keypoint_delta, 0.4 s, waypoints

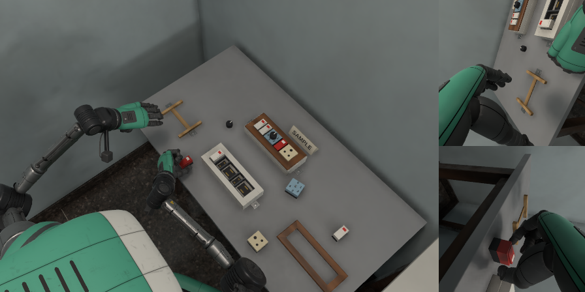R -172 1137 542, 61 64 47, -62 1 79, 23, tips 15 20 125, 15 73 125, 6 43 74, -10 40 66, -21 39 59. L -287 986 600, -10 91 41, -97 0 -24, 96, tips 15 12 123, 21 -106 124, 4 -106 125, -13 -107 122, -28 -104 102. Base. Camera 1169, -4 88 47, 100 5 0

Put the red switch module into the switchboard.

R500510499497499503502499496t500500500i500500500m500500500r500500499l500501500 L500500500 B500500500
